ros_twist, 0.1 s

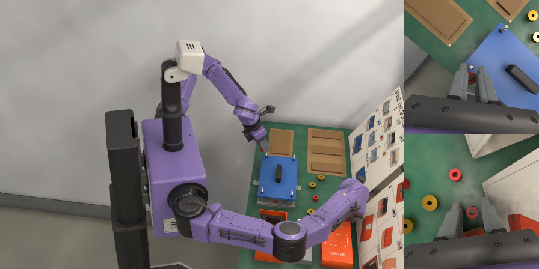R 627 -143 20, 22 37 -90, 87 -50 0, 34. L 418 187 104, 42 8 -91, 19 -98 0, 18. Base. Camera -98 -1337 1325, 14 79 -59, 98 -18 0

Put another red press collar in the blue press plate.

right_twist: {linear: {x: 0.000, y: 0.000, z: 0.000}, angular: {x: 0.00, y: 0.00, z: 0.00}}
right_gripper: {position: 0.000}
left_twist: {linear: {x: 0.000, y: 0.000, z: 0.000}, angular: {x: 0.00, y: 0.00, z: 0.00}}
left_gripper: {position: 0.000}
cmd_vel: {linear: {x: 0.000, y: 0.000}, angular: {z: 0.00}}
